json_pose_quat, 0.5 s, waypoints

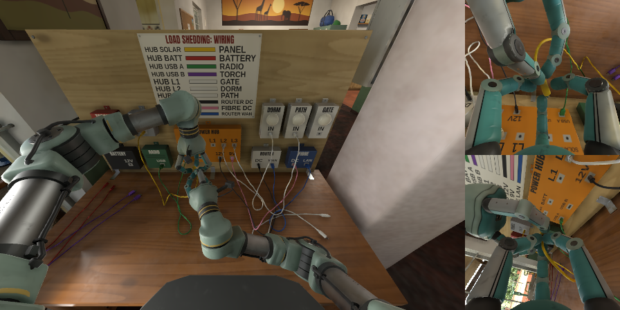R 523 130 225, 92 38 3, -4 18 -98, 1, tips 0 -9 145, 7 4 145, -7 4 144. L 552 138 220, -1 0 -100, -58 81 1, 25, tips 0 23 133, 15 -10 132, -17 -11 132. Base. Head 0 36. Camera 114 1 609, 81 0 -59, 0 -100 0
{"right": {"position": [0.523, 0.130, 0.225], "rotation": [0.631, -0.542, 0.436, -0.344], "gripper": 0.001, "thumb": [0.000, -0.009, 0.145], "index": [0.007, 0.004, 0.145], "middle": [-0.007, 0.004, 0.144]}, "left": {"position": [0.552, 0.138, 0.220], "rotation": [0.002, 0.306, -0.952, -0.003], "gripper": 0.025, "thumb": [0.000, 0.023, 0.133], "index": [0.015, -0.010, 0.132], "middle": [-0.017, -0.011, 0.132]}, "base": [0.000, 0.000, 0.000], "head": [0.001, 0.628]}

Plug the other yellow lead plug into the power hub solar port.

{"right": {"position": [0.522, 0.130, 0.225], "gripper": 0.000, "thumb": [0.000, 0.004, 0.138], "index": [-0.010, -0.006, 0.133], "middle": [0.008, -0.005, 0.134]}, "left": {"position": [0.565, 0.139, 0.240], "rotation": [0.002, 0.304, -0.953, -0.003], "gripper": 0.026, "thumb": [0.000, 0.021, 0.133], "index": [0.018, -0.011, 0.132], "middle": [-0.018, -0.011, 0.132]}}
